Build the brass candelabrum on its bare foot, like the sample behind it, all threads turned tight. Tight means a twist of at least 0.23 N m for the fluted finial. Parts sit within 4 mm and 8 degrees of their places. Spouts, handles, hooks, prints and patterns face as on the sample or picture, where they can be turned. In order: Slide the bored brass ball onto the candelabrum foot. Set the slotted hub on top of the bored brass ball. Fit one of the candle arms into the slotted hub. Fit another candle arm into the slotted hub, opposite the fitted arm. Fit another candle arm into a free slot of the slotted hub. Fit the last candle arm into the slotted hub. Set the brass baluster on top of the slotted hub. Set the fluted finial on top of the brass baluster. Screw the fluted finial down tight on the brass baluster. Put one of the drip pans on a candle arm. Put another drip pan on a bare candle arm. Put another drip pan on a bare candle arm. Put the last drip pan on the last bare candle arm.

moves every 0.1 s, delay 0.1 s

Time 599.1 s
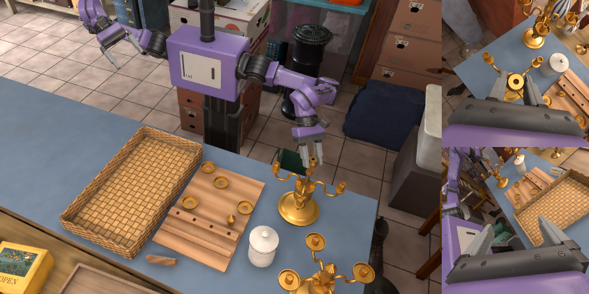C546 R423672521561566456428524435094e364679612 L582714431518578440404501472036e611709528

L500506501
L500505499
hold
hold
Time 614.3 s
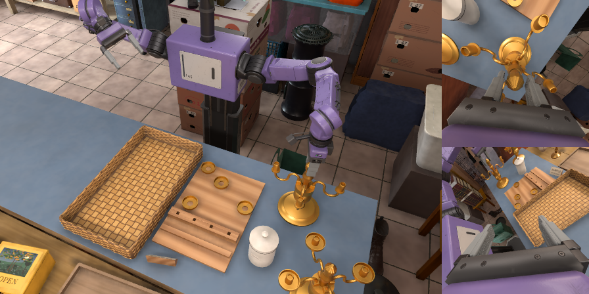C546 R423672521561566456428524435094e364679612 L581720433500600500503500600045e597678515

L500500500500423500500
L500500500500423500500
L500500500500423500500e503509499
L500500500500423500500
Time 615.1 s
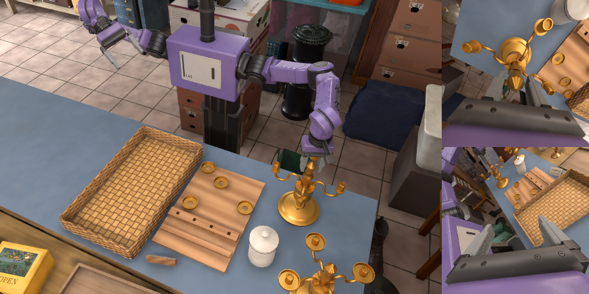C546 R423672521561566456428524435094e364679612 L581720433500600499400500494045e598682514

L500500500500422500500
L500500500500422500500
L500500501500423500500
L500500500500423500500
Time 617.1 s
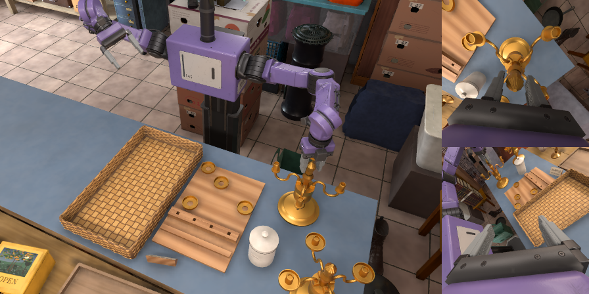C546 R423672521561566456428524435094e364679612 L581720433500600500599500514045e598687512

L500500500500529500500
L500499500500549500500
L501499500500562500500
L501499500500571500500
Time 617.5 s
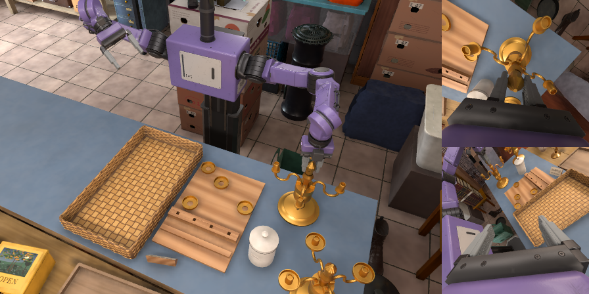C546 R423672521561566456428524435094e364679612 L581720433500600500598500482033e598687512

L501499500500575500494
L500499500500577500500
L500499500500577500500
L500499500500577500500
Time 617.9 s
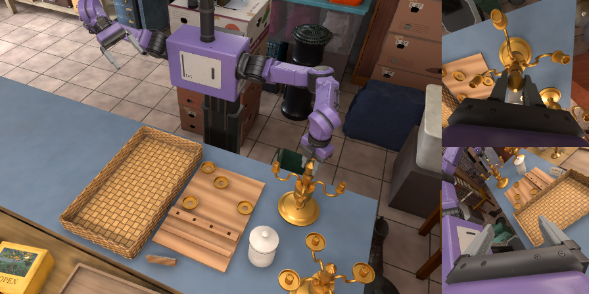C546 R423672521561566456428524435094e364679612 L581720433500600500556500417033e598685513

L500499500500577500500
L500499500500577500500
L500499500500577500500
L500499500500577500500
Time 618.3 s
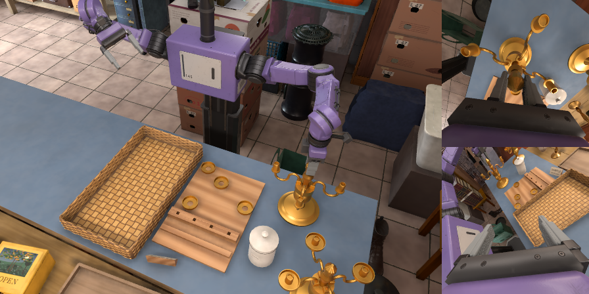C546 R423672521561566456428524435094e364679612 L581720433500600500467500406033e598684513

L500499500500577500500
L500499500500577500500
L500499501500577500500
L500499501500577500500
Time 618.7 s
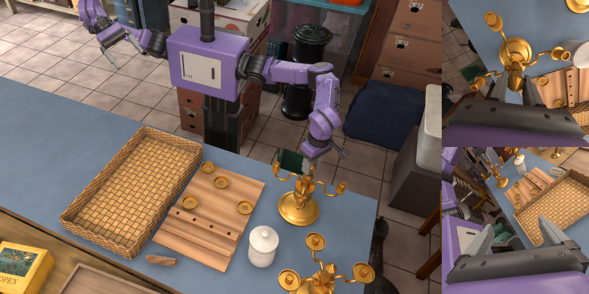C546 R423672521561566456428524435094e364679612 L581720433500600500413500451033e598682514

L500499501500577500500
L501499501500577500500
L501499501500577500500
L501499501500577500500
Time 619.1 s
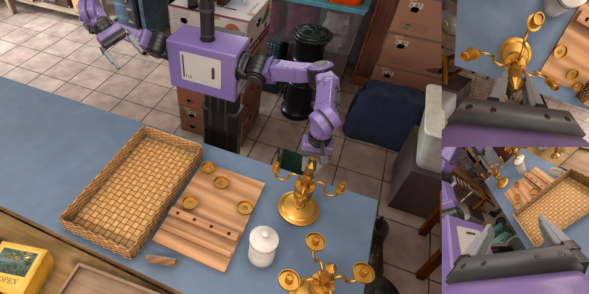C546 R423672520561566456428524435094e364679612 L581720433500600500405500531033e598681514

L500499501500577500500
L501499501500577500500e499498500
L501499501500577500500
L501499501500577500500
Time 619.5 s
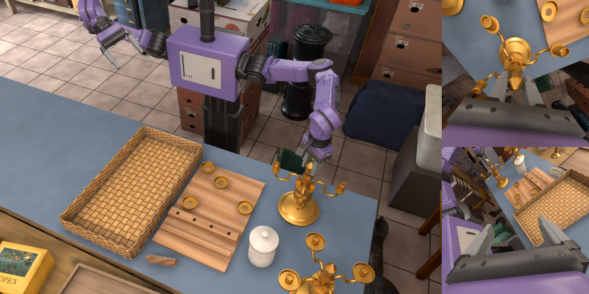C546 R423672520561566456428524435094e364679612 L581720433500600500468500595033e597680515

L501499500500575500500
L501499500500568500500
L501499500500554500512
L501499500500524500500
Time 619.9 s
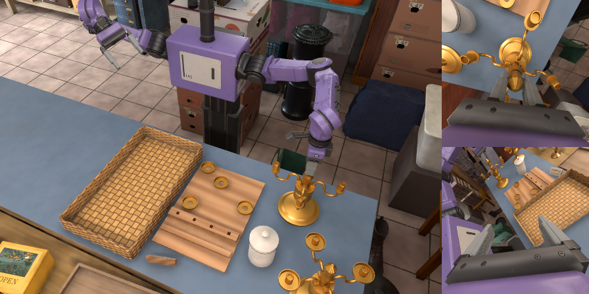C546 R423672521561566456428524435094e364679612 L581720433500600500535500594034e597679515

L500500501500492500500
L500500501500461500500
L499500500500441500500
L500500500500429500500
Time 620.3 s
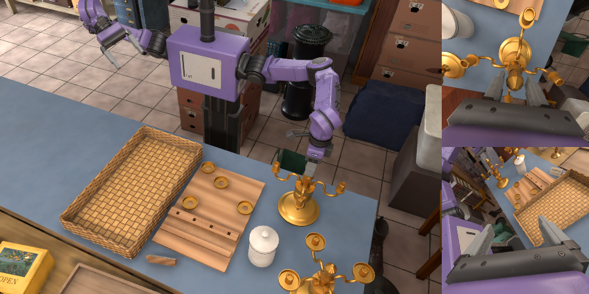C546 R423672521561566456428524435094e364679612 L582720433500600500529500596045e597678515

L500500500500424500500
L500500500500423500500
L500500500500423500500
L500500500500423500500
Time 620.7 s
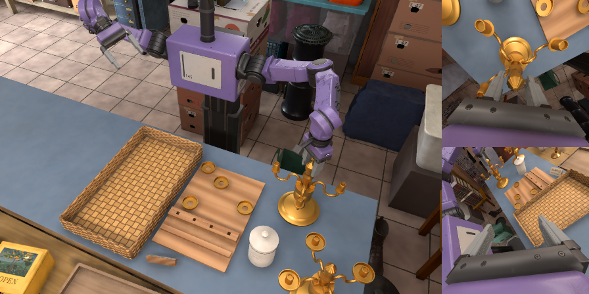C546 R423672521561566456428524435094e364679612 L581720433500600500451500587045e597680515

L500500500500423500500
L500500500500423500500
L500500500500423500500
L500500500500423500500
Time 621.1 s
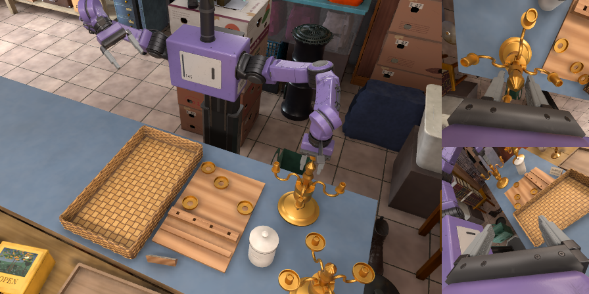C546 R423672521561566456428524435094e364679612 L581720433500600500403500523045e598681514

L500500500500422500500
L500500501500422500500
L500500500500422500500
L500500500500423500500
